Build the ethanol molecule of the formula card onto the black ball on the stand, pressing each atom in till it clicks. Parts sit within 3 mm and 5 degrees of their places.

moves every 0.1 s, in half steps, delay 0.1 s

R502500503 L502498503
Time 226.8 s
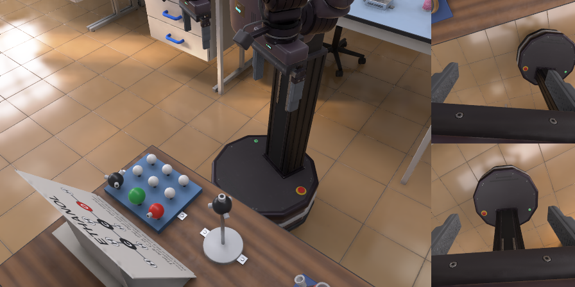C546 R483647500500600500451500587110e470554575 L528622402500600500451500587110e590556447

B501503504
B505512514
R502498499 B509525528
B513536541
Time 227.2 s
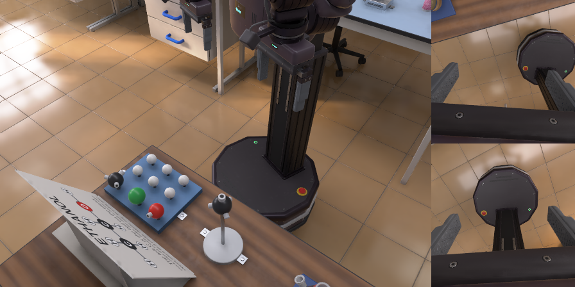C546 R484647496500600500448500586110e470554571 L532621399500600500448500586110e592556445

B515544551
B517550558
R503498503 B517553560
B517552559
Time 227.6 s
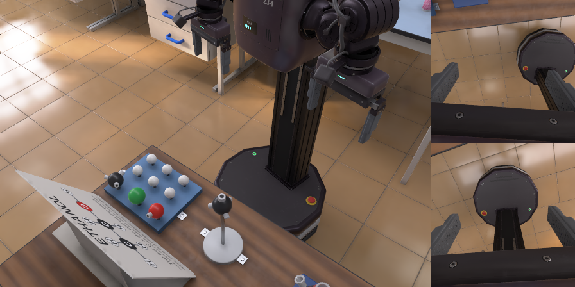C546 R497647463500600501435500576110e470554539 L560623375500600501435500576110e609556433

L501496508 B515548555
B513541547
B510531536
B507519523
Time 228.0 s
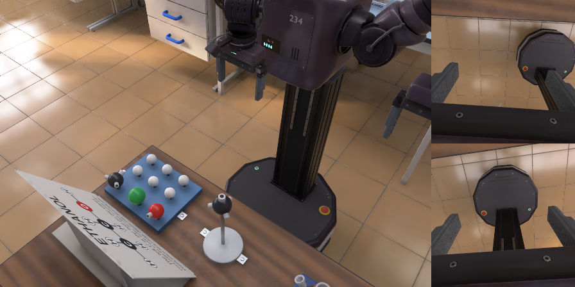C546 R514647436500600501424499565110e475553505 L590623358500600501424499565110e630556423

B503508510
hold
hold
hold
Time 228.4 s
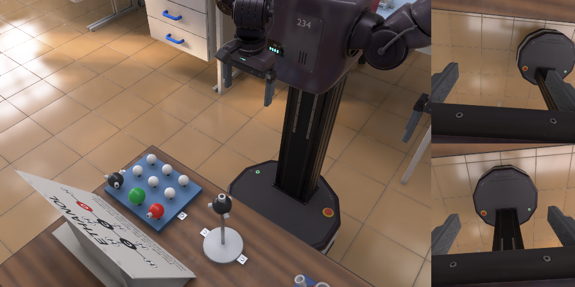C546 R517647432500600500422500563110e477554497 L595622357500600500422500563110e636556421

hold
hold
hold
hold
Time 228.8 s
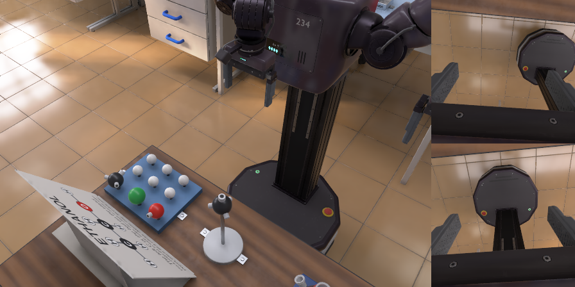C546 R517647431500600501422500563110e478553496 L596623356500600500422500563110e636556421

hold
hold
R505502507506510501460 L493506507500506502460
R512508510514524500460 L484514511503514506460
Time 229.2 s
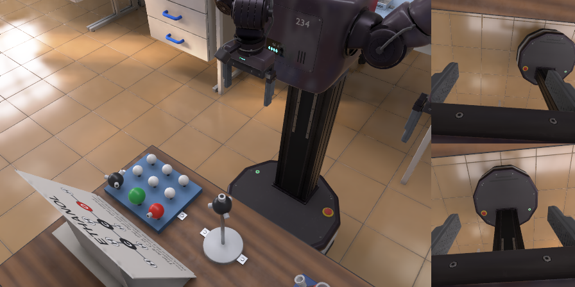C546 R517647432500600501423499564110e478554497 L595622357500600500423500563110e636556421

R515512516520538501460 L473522519504524511460
R514514522527546501500 L464526525502530514500
R515516526528550499500 L460530529503532516500
R513518526528552499460 L456532530503530518460
